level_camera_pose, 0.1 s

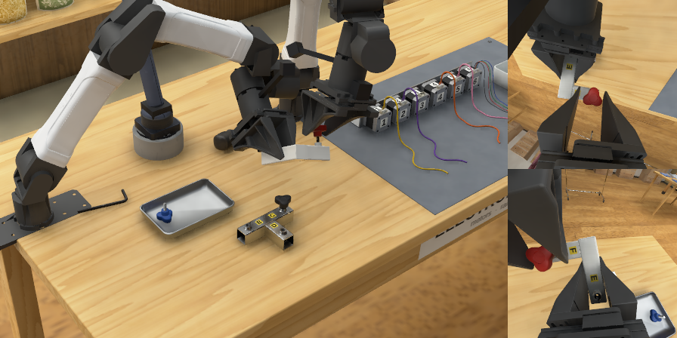R 69 841 1172, 26 45 -85, -82 -35 -44, 25. L 119 813 1204, -20 94 -28, 83 32 46, 40. Camera 986, 1 60 80, 100 -2 0
R517710543526545415418465456025 L530703551480594472583532546040

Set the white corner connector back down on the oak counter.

R517710543526545415418465456015 L530703551482595474586528543026
